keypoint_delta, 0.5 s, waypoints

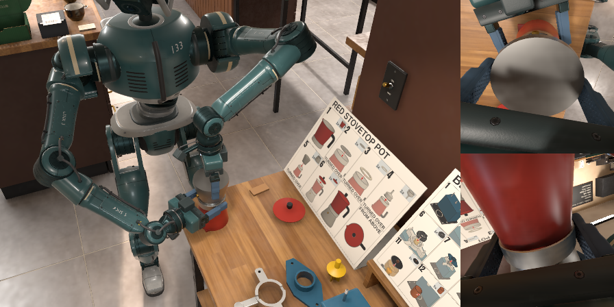R -49 946 866, 74 5 67, -67 0 75, 81. L -53 875 863, 0 100 0, -24 0 97, 101. Base. Camera 1035, 0 67 75, 100 0 0

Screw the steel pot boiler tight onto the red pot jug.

R500500500493500507507500493 L500500500573500490427500510 B500500500
